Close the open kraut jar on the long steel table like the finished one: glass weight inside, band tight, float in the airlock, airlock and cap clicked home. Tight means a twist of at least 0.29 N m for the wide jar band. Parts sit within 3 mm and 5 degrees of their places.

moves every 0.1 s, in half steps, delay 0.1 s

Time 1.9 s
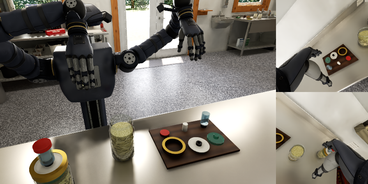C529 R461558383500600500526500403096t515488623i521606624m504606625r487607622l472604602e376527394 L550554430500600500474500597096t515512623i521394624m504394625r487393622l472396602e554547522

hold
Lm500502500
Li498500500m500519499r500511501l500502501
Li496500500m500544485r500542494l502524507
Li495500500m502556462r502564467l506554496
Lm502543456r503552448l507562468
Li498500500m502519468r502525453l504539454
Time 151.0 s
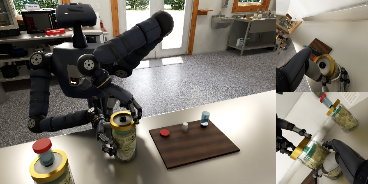C529 R483620379592500461461500408096t515488623i521606624m504606625r488607622l472603603e373642430 L486598378501600491400502509088t514506624i523401626m506403625r490457556l478458551e523525426

L500508500499524502500
L502508501501546503500
L502508501501570503500
L500508500502586501500
L502508501502592501500
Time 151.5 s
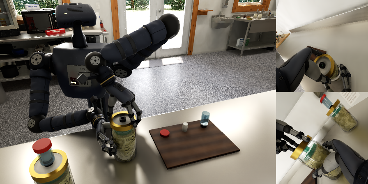C529 R483620380592500461461500408096t515488623i521606624m504606625r488607622l472603603e373642430 L486598378498600490408502540088t515506624i523401626m506403625r490457556l478458551e530528430

L502508501501594503500
L500508500501594503500
L500510500502594501500
L500510500502594501500
L501510498502592501500
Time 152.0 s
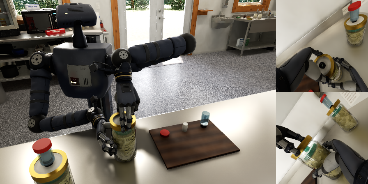C529 R483620380592500461461500408096t515488623i521606624m504606625r488607622l472603603e373642430 L485598378491600496480502598088t515506624i523401626m506403625r490457556l478458551e553548445

L501510498502592501500
L501510498502594501500
L501510498502594501500
L501510498503594499500
L501510498503594499500
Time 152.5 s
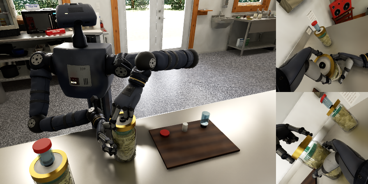C529 R483620380592500461461500408096t515488623i521606624m504606625r488607622l472603603e373642430 L485598379491600504562502578089t515506624i523401626m506403625r490457556l478458551e560567450

L501510498502594501500e481468460
L501508498502594501500e474464445
L501508498503594499500
L501510498501594498500
L501508498500594500500
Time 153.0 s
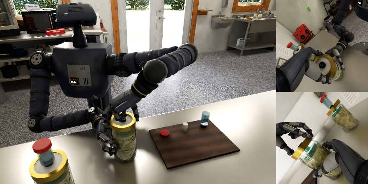C529 R483620380592500461461500408096t515488623i521606624m504606625r488607622l472603603e373642430 L485598379498600509600502502089t515506624i523401626m506403625r490457556l478458551e554558439

L501508498501594498500
L499508497501594498500
L499508497501594498500i498510502m501514500
L499508497501594498500
L499508497501594498500
